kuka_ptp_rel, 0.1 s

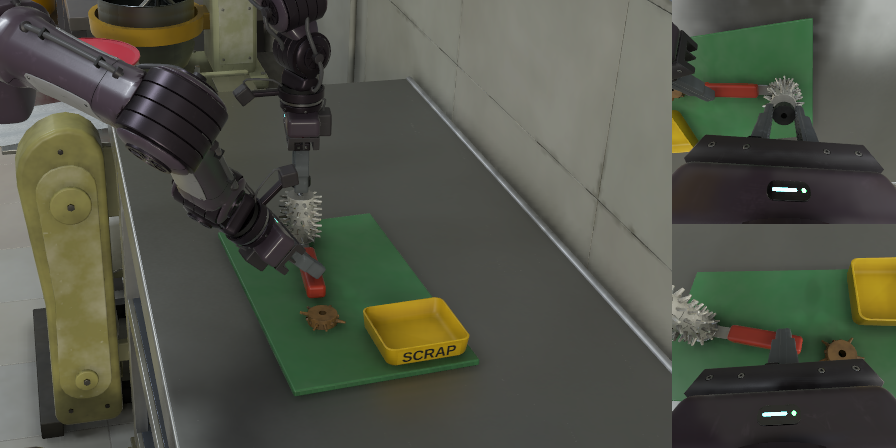R joints 81 50 -129 114 2 -49 -74, 503 -151 47, 72 13 -69, 17 -98 -1, 0. L joints 96 5 -111 74 -71 11 151, 516 -2 119, 0 0 -100, 15 99 0, 30. Torso joints 746. Base. Camera 154 -1512 872, 24 85 -47, 97 -25 3

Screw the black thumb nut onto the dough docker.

L: PTP_REL {A1 -0.21, A2 -0.03, A3 -0.06, A4 -0.02, A5 0.14, A6 -0.18, A7 0.03}
L: GRIP(0.4)
